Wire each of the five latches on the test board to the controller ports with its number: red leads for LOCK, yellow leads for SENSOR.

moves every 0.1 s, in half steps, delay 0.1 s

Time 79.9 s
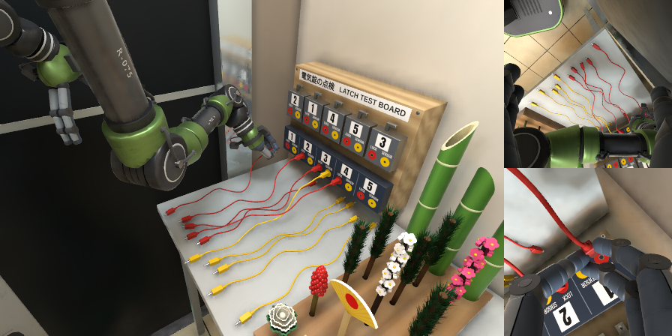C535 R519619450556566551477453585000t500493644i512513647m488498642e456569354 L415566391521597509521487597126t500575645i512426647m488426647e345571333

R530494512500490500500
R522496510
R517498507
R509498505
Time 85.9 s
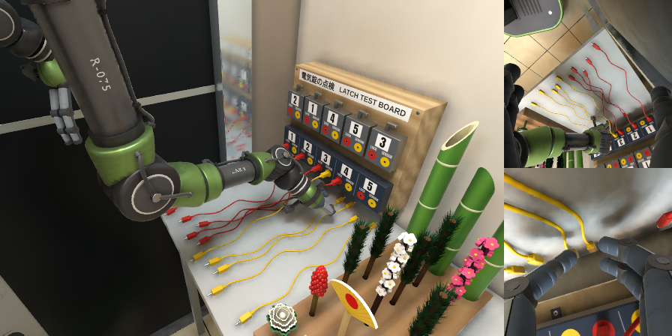C535 R555640407559566547455478587022t500480646i512519647m488519647e455571340 L415566391521597509521487597126t500575645i512426647m488426647e345571334

hold
hold
Rm500501500
R499500498498502499500
R506508487491512495500
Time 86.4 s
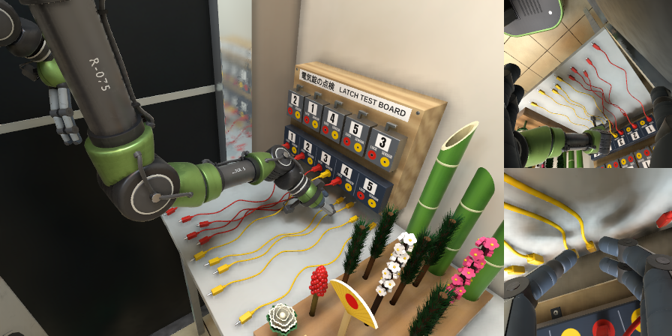C535 R555640407559566547455478587022t500480646i512519647m488519646e455571340 L415566391521597509521486597126t500575645i512426647m488426647e345571334

R510516480486522490500
R510522478486522490500
R506520485490516491500
R495514488m500501501
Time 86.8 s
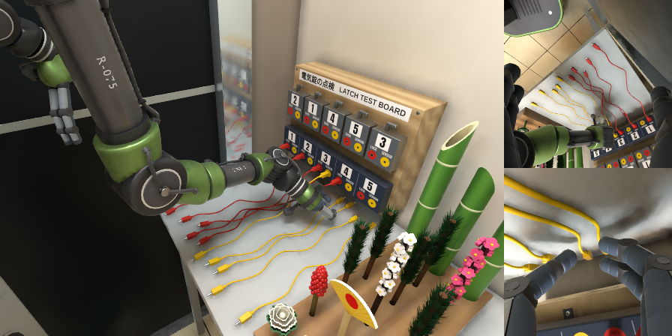C535 R557643404566566536464486592022t500480646i512519647m488519646e457571343 L415566391521597509521486597126t500575645i512426647m488426647e345571334

R482508489
R466502480
R454502473
R444502468m500499500
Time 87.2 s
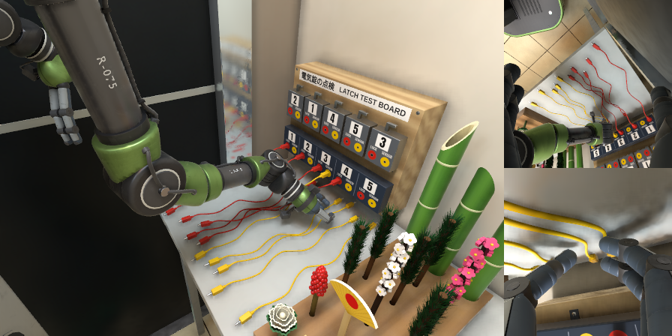C535 R554644402568565534466488593023t500480646i512520647m488520647e457571343 L415566391521597509521486597126t500575645i512426647m488426647e345571333

R442502470
R442502470i500499499
R446500471i500498499
R461490477
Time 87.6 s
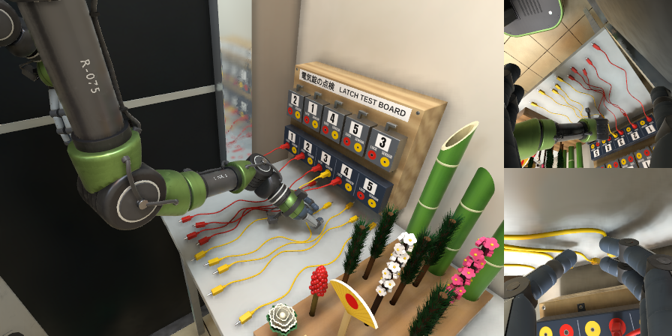C535 R544644396568565533466488593023t500480646i512520647m488519647e448571334 L415566391521597509521486597126t500575645i512426647m488426647e345571334

R480478490499500502500
R508474510505502504500
R529478529511506507500
R545488541516508511500i500500501
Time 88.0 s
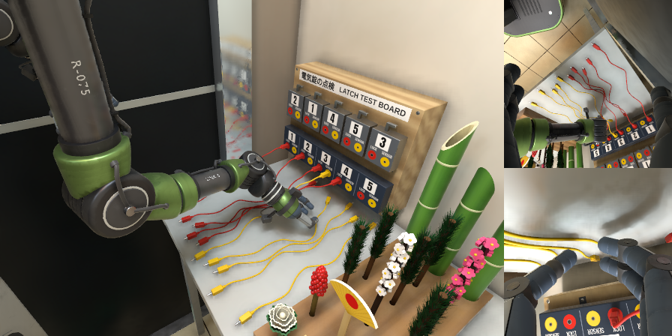C535 R542641396567566534467486593022t500480646i512518646m488519647e447571332 L415566391521597509521486597126t500575645i512426647m488426647e345571334

R553492550519510514500
R555496550521510514500i500501500
R553496548519508514500
R537496533514506508500
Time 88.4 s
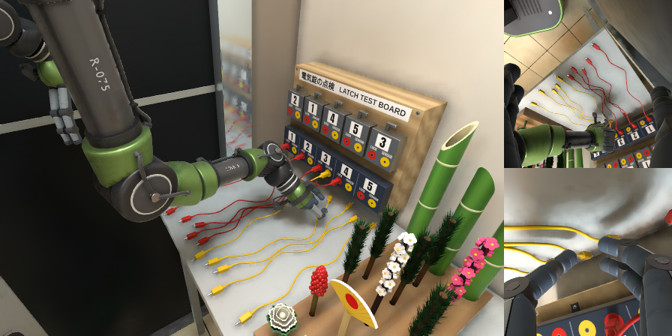C535 R552640405564567537474473593022t500480646i512519647m488519647e454571340 L415566391521597509521486597126t500575645i512426647m488426647e345571334

R517496515507502504500
hold
hold
hold
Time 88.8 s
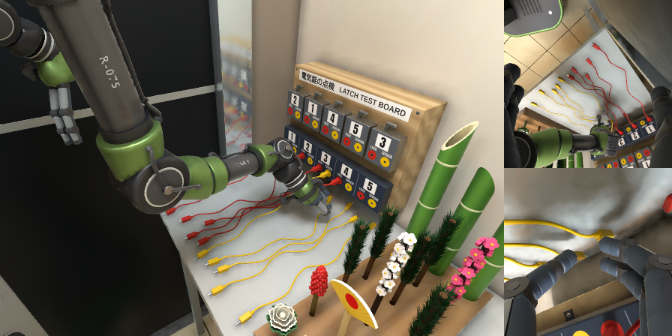C535 R555640408563567540476469592022t500480646i512519646m488519647e458570344 L415566391521597509521486597126t500575645i512426647m488426647e345571333

R509504488490476491500m500500499
R519510476480452482500
R523516469473438476500
R518516472477444479500m500501500
